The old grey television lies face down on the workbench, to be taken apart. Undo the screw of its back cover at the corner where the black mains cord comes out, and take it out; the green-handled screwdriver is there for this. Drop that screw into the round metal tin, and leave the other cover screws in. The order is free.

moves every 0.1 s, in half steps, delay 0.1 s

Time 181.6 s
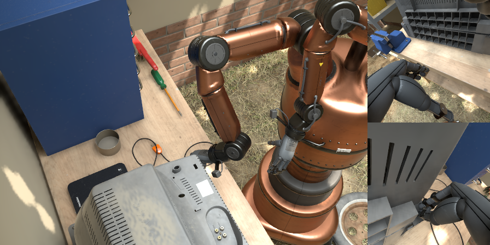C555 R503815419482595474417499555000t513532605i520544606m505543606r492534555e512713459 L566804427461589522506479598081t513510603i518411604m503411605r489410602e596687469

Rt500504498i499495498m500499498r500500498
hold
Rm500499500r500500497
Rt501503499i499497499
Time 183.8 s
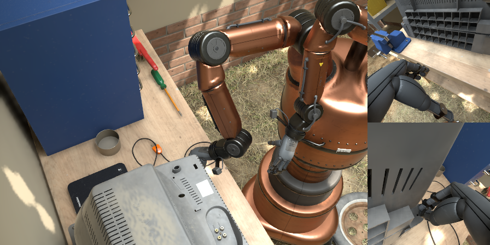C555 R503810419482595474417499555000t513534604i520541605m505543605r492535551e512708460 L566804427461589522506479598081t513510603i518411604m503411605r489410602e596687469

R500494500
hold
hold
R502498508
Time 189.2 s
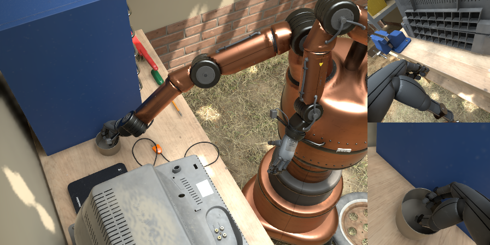C555 R423833464474595482443500582023t513522605i520557605m506557605r492534555e512749475 L566804427461589522506479598081t513510603i518411604m503411605r489410602e596687469

hold
hold
hold
hold
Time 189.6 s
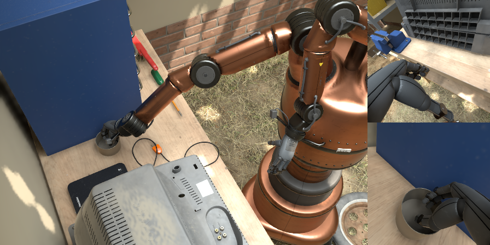C555 R423833464474595482443500582023t513522605i520557605m506557605r492534555e512749475 L566804427461589522506479598081t513510603i518411604m503411605r489410602e596687469

R500492500
R502484501
R503472503500502500500
R505462503
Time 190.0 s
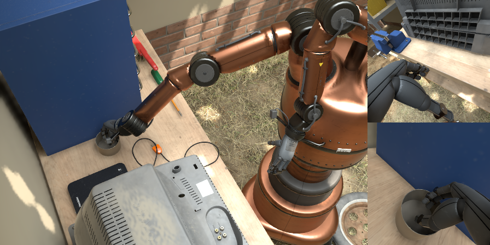C555 R423832464474595482443500582023t513522605i520557605m506557605r492534555e510746476 L566804427461589522506479598081t513510603i518411604m503411605r489410602e596687469

R511448503500506500500
R517438507500512500500
R522432510500518500500
R527428513499524498500
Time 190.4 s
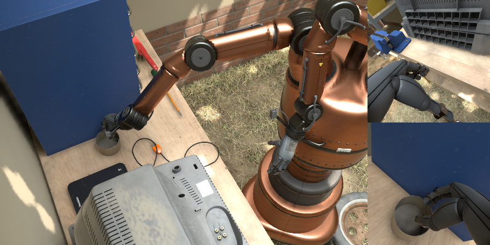C555 R426819465472595484449499586023t513522605i520557605m505557605r492534555e506727480 L566804427461589522506479598081t513510603i518411604m503411605r489410602e596687469

R531426512499530498500
R533428513499532498500
R530436510500528500500
R524446510500524500500
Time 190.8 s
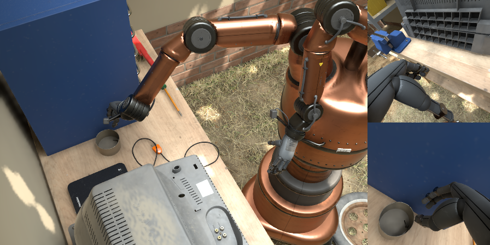C555 R432804468470595490469500595023t513522605i520557605m505557605r492534555e507713482 L566804427461589522506479598081t513510603i518411604m503411605r489410602e596687469

R517460507499516498500
R510476505499510498500
R505488503500506500500
hold
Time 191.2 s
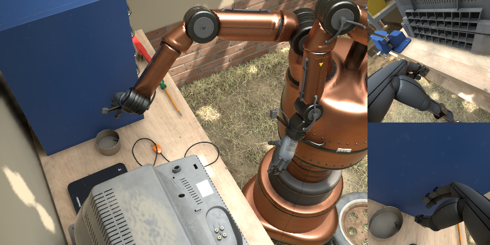C555 R436796470469595494480500598023t513522605i520557605m505557605r492534555e507708483 L566804427461589522506479598081t513510603i518411604m503411605r489410602e596687469

hold
hold
hold
hold
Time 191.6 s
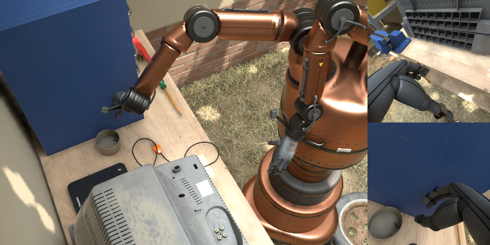C555 R436796470469595494480500598023t513522605i520557605m505557605r492534555e507708483 L566804427461589522506479598081t513510603i518411604m503411605r489410602e596687469

hold
hold
hold
hold
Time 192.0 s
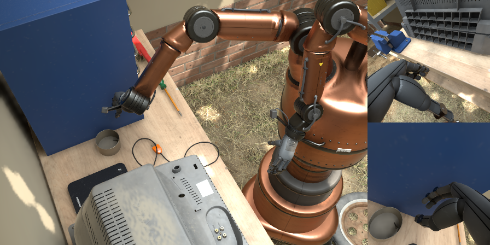C555 R436796470469595494480500598023t513522605i520557605m505557605r492534555e507708483 L566804427461589522506479598081t513510603i518411604m503411605r489410602e596687469

done
